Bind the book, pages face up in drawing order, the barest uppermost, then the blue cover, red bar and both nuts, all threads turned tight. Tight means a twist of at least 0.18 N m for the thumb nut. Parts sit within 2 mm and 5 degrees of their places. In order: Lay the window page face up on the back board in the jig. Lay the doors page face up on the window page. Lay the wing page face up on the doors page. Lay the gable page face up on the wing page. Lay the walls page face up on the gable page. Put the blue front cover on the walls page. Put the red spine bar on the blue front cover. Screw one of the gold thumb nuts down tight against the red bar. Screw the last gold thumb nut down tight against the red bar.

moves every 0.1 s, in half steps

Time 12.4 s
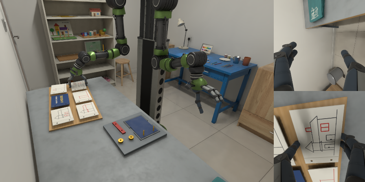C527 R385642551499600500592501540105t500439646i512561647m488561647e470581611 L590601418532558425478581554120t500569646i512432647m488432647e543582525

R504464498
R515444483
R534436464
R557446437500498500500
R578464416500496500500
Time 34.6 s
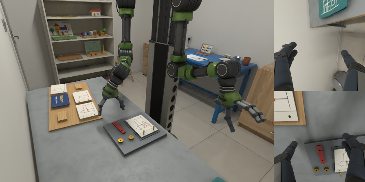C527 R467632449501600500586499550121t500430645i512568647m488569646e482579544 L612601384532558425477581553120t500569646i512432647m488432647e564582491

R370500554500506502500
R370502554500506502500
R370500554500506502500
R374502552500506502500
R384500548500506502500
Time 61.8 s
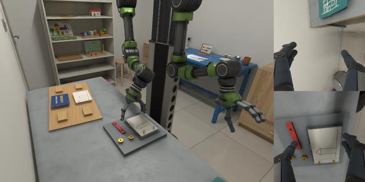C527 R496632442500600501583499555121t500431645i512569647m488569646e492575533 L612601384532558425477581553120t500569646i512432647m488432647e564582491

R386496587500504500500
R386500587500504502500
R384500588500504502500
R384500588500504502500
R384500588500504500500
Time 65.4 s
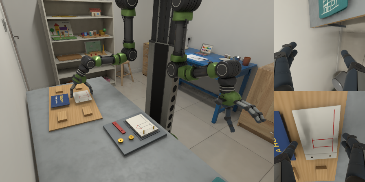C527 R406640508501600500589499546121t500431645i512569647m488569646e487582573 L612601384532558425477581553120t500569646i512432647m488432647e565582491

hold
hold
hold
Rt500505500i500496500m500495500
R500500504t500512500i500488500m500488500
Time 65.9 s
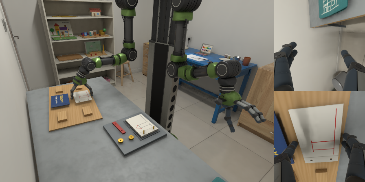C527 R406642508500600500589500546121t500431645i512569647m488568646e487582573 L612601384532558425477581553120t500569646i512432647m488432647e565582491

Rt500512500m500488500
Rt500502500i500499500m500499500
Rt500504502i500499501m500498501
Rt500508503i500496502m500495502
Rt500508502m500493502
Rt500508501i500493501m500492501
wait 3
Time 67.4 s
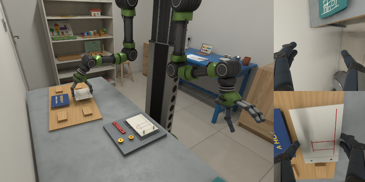C527 R409635506500600500589500546106t500438646i512561647m488561647e487582573 L612601384532558425477581553120t500569646i512432647m488432647e565582491

R599466429500496500500
R612482419
R618492416500496500500
R620498416500496498500
R620500414500494498500
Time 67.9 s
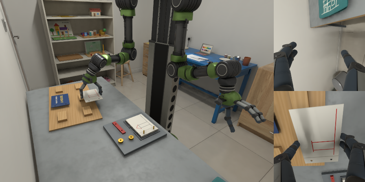C527 R430631490500600500588500548106t500438646i512561647m488561647e486582575 L612601384532558425477581553120t500569646i512432647m488432647e565582491

R620500414
R618500414500494498500
R620500414
R618498414498496498500
R620498414498496498500
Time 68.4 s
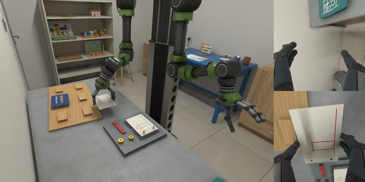C527 R454631473500600501586500551106t500438646i512561647m488561647e482582567 L612601384532558425477581553120t500569646i512432647m488432647e565582491

R620498414
R620498414500494500500
R620498414
R620500416500494498500
R618500416
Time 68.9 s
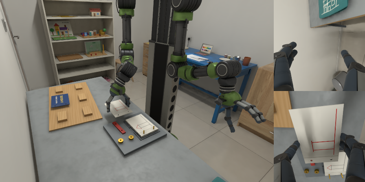C527 R478632455500600501584500554106t500438646i512561647m488561647e485580550 L612601384532558425477581553120t500569646i512432647m488432647e565582491

R618500416500496498500
R618502414
R614504418
R606506423498498500500
R589508438
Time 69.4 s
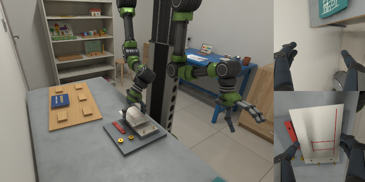C527 R502633438500600501583499555106t500438646i512561647m488561647e493573530 L612601384532558425477581553120t500569646i512432647m488432647e565582491

R568506453
R541504474
hold
hold
R500498502500500498500
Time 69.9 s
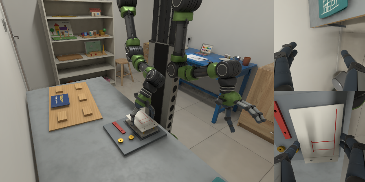C527 R511634431500600500583500556106t500438646i512561647m488561647e498569523 L612601384532558425477581553120t500569646i512432647m488432647e564582491

hold
hold
hold
R496504504
R494510506
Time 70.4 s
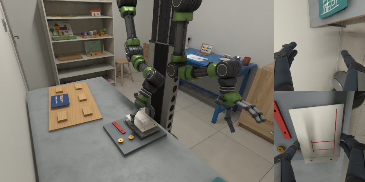C527 R511634431501600500583499556106t500438646i512561647m488561647e498569523 L612601384532558425477581553120t500569646i512432647m488432647e564582491

R494514506
R496512504
R498508502
R500504498
R502502498
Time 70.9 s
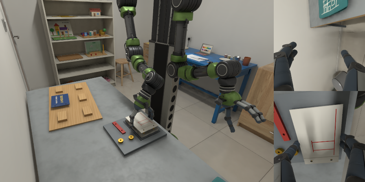C527 R510636431501600501583499556106t500438646i512561647m488561647e498569523 L612601384532558425477581553120t500569646i512432647m488432647e564582491

R504502500
R504502504
R502502506
R500502506
R498502504
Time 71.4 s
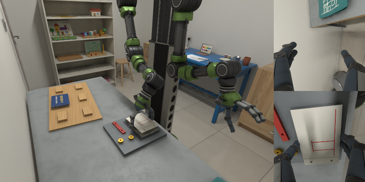C527 R511637431501600500583499556106t500438646i512561647m488561647e498568522 L612601384532558425477581553120t500569646i512432647m488432647e564582491

R498502502
hold
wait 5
R498498504
hold
hold
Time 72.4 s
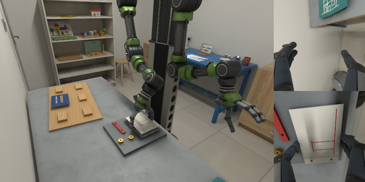C527 R510637431501600500583499556106t500438646i512561647m488561647e498569523 L612601384532558425477581553120t500569646i512432647m488432647e564582491

hold
R500498502
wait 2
R500504502
R500512504
R500516504
R500516502
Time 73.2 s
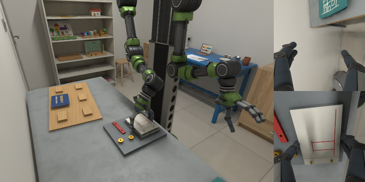C527 R510639432501600501583499556106t500438646i512561647m488561647e498568522 L612601384532558425477581553120t500569646i512432647m488432647e564582491

R500510502
R500506502t500506501i500496501m500494501
Rt500502500i500499500m500498500
Rt500499500i500501500m500501500
Rt500498500i500502500m500502500
Rt500497500i500503500m500503500
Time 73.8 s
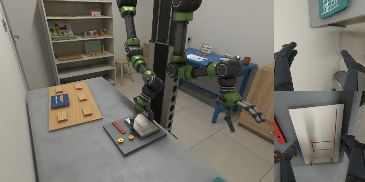C527 R510641432501600501583499556110t500436646i512563647m488563646e498568522 L612601384532558425477581553120t500569646i512432647m488432647e564582491

Rt500497500
Rm500503500
Rm500502500
R500494502t500499500i500501500
R498478504
R490462506t500497500i500503500m500502500
R465450518
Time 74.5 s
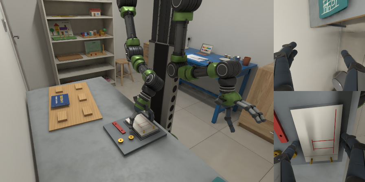C527 R510638432501600500583499556117t500433645i512566647m488567646e498569523 L612601384532558425477581553120t500569646i512432647m488432647e564582491

R433452533
R402464547500502500500
R383478556500504500500
R375490560
R373496560500506502500
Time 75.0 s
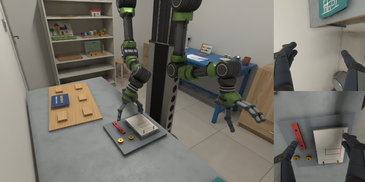C527 R492632440501600500584499555121t500430645i512568647m488568646e489575534 L612601384532558425477581553120t500569646i512432647m488432647e564582491

R373500560
R373500560500506502500
R373500560
R373500560500504502500
R373500562500504500500
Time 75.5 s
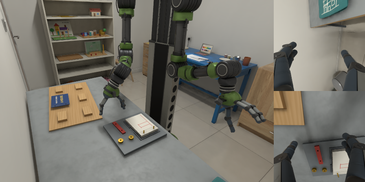C527 R466632451501600500585499552121t500430645i512568647m488568646e482580547 L612601384532558425477581553120t500569646i512432647m488432647e565582491

R371500562500506502500
R371500562
R371500560500506502500
R373500560
R373500560500506502500
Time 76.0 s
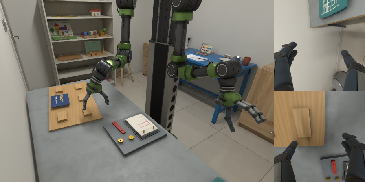C527 R440632463501600500587499549121t500430645i512568647m488568646e478581554 L612601384532558425477581553120t500569646i512432647m488432647e565582491

R373500560
R373500560500504502500
R373500560500504500500
R373500560500506500500
R373500560
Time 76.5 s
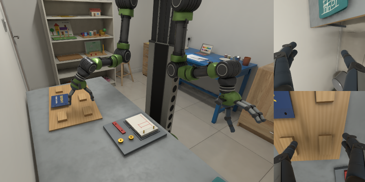C527 R414632474501600500589499546121t500430645i512568647m488568646e474581556 L612601384532558425477581553120t500569646i512432647m488432647e565582491

R373500560500506502500
R371500560
R373500560500506502500
R379500558
R386498553500504502500
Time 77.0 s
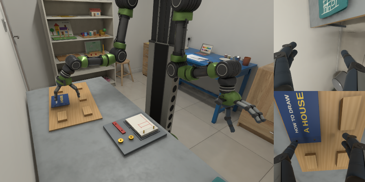C527 R388633486501600500590499543121t500430645i512568647m488568646e466579553 L612601384532558425477581553120t500569646i512432647m488432647e565582491

R406498545
R428500535500502502500
R457500522500502502500
hold
hold
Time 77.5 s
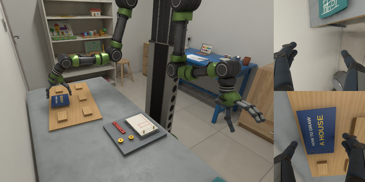C527 R374633492500600501591500542121t500430645i512568647m488568646e459578551 L612601384532558425477581553120t500569646i512432647m488432647e565582491

hold
hold
hold
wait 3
R502514502
R500528502498500500500
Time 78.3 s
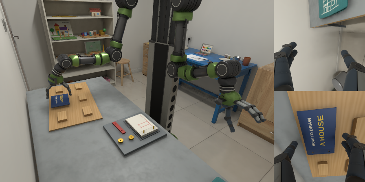C527 R374633492500600501591500541121t500430645i512568647m488568646e459578551 L612601384532558425477581553120t500569646i512432647m488432647e565582491

R500540502
R498544504
R498538504
R500530502
R500518502
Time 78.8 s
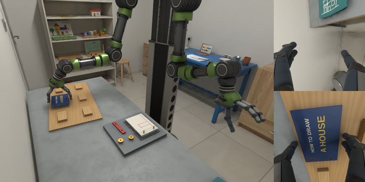C527 R373642493500600500591500541121t500430645i512568647m488568646e459577551 L612601384532558425477581553120t500569646i512432647m488432647e565582491

hold
hold
Rt500504500i500496500m500495501
Rt500512500i500488500m500487501
Rt500512500m500488500
Rt500502500i500499500m500499500
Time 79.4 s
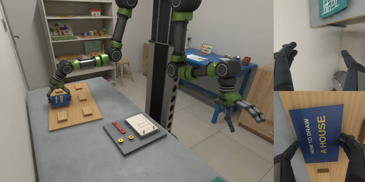C527 R373642493500600500591500541106t500437645i512561647m488561647e459577551 L612601384532558425477581553120t500569646i512432647m488432647e565582491

Rt500504502i500499501m500499501
R502498502t500508503i500496502m500495502
hold
Rt500508501i500493501m500492501
hold
hold
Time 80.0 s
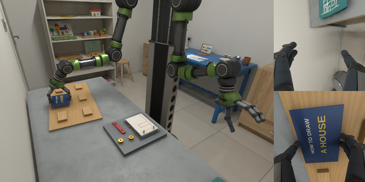C527 R374642493500600500591500541106t500438646i512561647m488561647e459577551 L612601384532558425477581553120t500569646i512432647m488432647e565582491

R500482502
R504466500
R524446491
R549440480
R582448464500498500500
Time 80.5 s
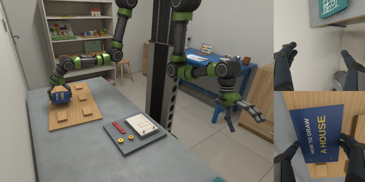C527 R378634491500600500591500541106t500438646i512561647m488561647e461578552 L612601384532558425477581553120t500569646i512432647m488432647e565582491

R608464453500496500500
R624482446500494498500
R629492444500494498500
R631496442500494498500
R633500444
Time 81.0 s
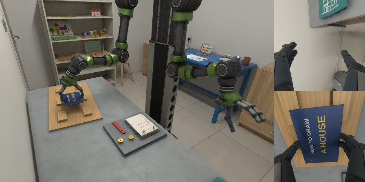C527 R403631479500600500589500545106t500438646i512561647m488561647e471580555 L612601384532558425477581553120t500569646i512432647m488432647e565582491

R631500442500496500500
R631500444500494500500
R631498442
R633500444500494498500
R631498442498494498500
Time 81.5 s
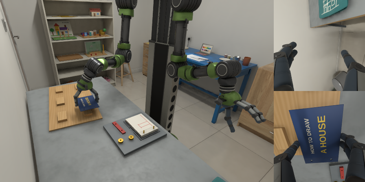C527 R429631468499600500588500548106t500438646i512561647m488561647e477581556 L612601384532558425477581553120t500569646i512432647m488432647e565582491

R631500444
R631498444500494498500
R631500444
R631500444500494500500
R631500444500494500500
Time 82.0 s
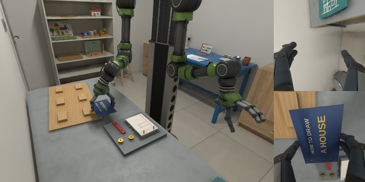C527 R453631457500600500586500551106t500438646i512561647m488561647e480580551 L612601384532558425477581553120t500569646i512432647m488432647e565582491

R631498444
R631498442500494498500
R631498444500494498500
R631498444
R631500444500496498500
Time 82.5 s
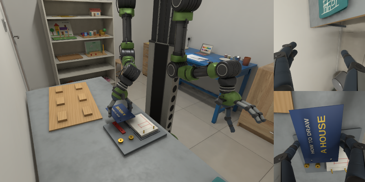C527 R483632444499600501584500554106t500438646i512561647m488561647e486578540 L612601384532558425477581553120t500569646i512432647m488432647e565582491

R631502444498496498500
R626504446
R618506448
R598506459
R575506468
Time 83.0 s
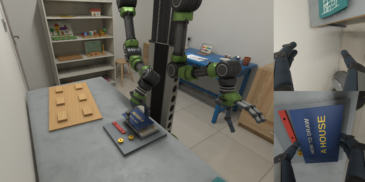C527 R505633434500600500583500555106t500438646i512561647m488561647e495571526 L612601384532558425477581553120t500569646i512432647m488432647e565582491

R545504484
hold
hold
hold
R500498502
hold
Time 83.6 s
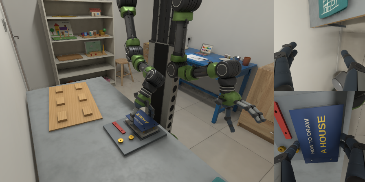C527 R511634431500600500583500556106t500438646i512561647m488561647e498569523 L612601384532558425477581553120t500569646i512432647m488432647e564582491

R498502502
R496506504
R494510506500498500500
R496512506
R498510504
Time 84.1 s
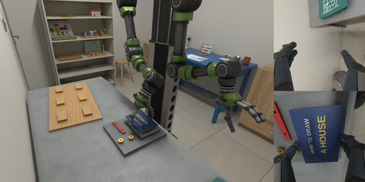C527 R510635432500600500583500556106t500438646i512561647m488561647e498569523 L612601384532558425477581553120t500569646i512432647m488432647e564582491

R498508500500500500500
R500504498
R502502500
R504500502
R504500506
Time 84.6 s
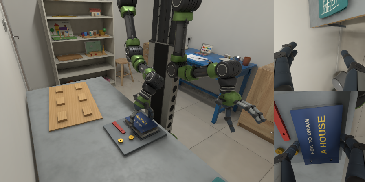C527 R510637431500600500583500556106t500438646i512561647m488561647e498569523 L612601384532558425477581553120t500569646i512432647m488432647e564582491

R502502506
R500504504
R498504502
hold
hold
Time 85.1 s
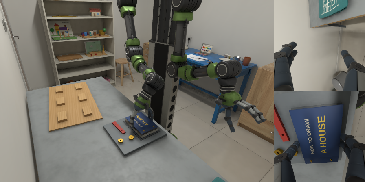C527 R510637432500600500583500556106t500438646i512561647m488561647e498569523 L612601384532558425477581553120t500569646i512432647m488432647e564582491

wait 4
R498496504
hold
hold
hold
R500504502
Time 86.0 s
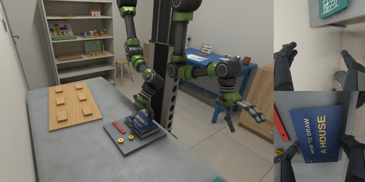C527 R510637432500600500583500556106t500438646i512561647m488561647e498569523 L612601384532558425477581553120t500569646i512432647m488432647e564582491

R500510502
R500514502
R500514504
R500510504
Rt500505501i500496501m500495501
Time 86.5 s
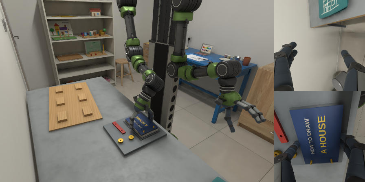C527 R510639432500600500583500556106t500438646i512561647m488561647e498568523 L612601384532558425477581553120t500569646i512432647m488432647e564582491

R498502502t500502500i500498500m500498500
Rt500499500i500501500m500501500
Rt500498500i500502500m500502500
Rt500497500i500503500m500503500
Rt500496500i500504500m500504500
Rt500495500i500504500m500505500
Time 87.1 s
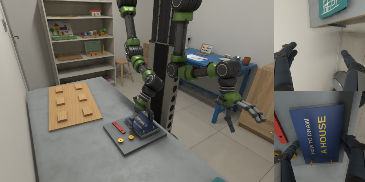C527 R510640432500600500583500556113t500435646i512565647m488565647e498568522 L612601384532558425477581553120t500569646i512432647m488432647e564582491

Rt500496500i500504500
Rt500497500
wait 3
R500496502 L500494504
R500486502e502486498 L500486504e500488500
R500472502e502470498 L500470504e500472500
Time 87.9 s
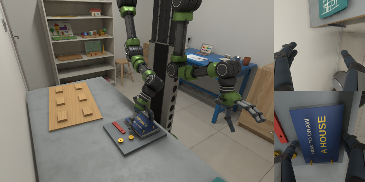C527 R510640432500600500583500556122t500430646i512569647m488569647e498568522 L612601384532558425477581553120t500569646i512432647m488432647e564582491

R500454504e502454498 L500454502e500456498
R500440504e500446500 L500440502e502446496
R500430504e500444500 L500430502e502444494
R500432502e500442500 L500432502e502444496
R500438502e502442498 L498438504e502444498
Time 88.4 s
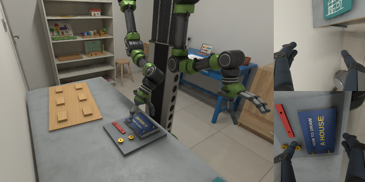C527 R510628432500600500583500556122t500430646i512569647m488569647e498558523 L612589384532558425477582553120t500569646i512432647m488432647e565572490

R500442502e502442498 L498444504e500444500
R500444502e502442498 L498444504e500444500
R500444502e502442498 L500444504e500444498
R500442504e502442498 L500442504e502444498
R500442504e502442498 L500440502e502444498
